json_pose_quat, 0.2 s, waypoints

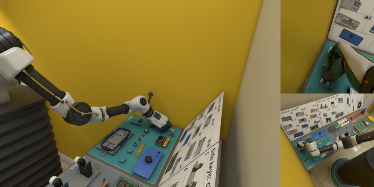R 558 -522 -1, 44 5 -90, 10 -99 0, 20, tips 17 22 107, 17 70 108, 6 44 72, -10 40 63, -21 39 57. Base. Camera -161 -843 521, 77 52 -37, 56 -83 1
{"arm": {"position": [0.558, -0.522, -0.001], "rotation": [0.012, -0.973, -0.050, -0.225], "gripper": 0.020, "thumb": [0.017, 0.022, 0.107], "index": [0.017, 0.070, 0.108], "middle": [0.006, 0.044, 0.072], "ring": [-0.010, 0.040, 0.063], "little": [-0.021, 0.039, 0.057]}, "base": [0.000, 0.000, 0.000]}

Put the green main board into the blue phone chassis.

{"arm": {"position": [0.558, -0.522, 0.009], "gripper": 0.005, "thumb": [0.016, 0.025, 0.106], "index": [0.017, 0.066, 0.107], "middle": [0.006, 0.044, 0.069], "ring": [-0.010, 0.040, 0.060], "little": [-0.021, 0.040, 0.055]}}
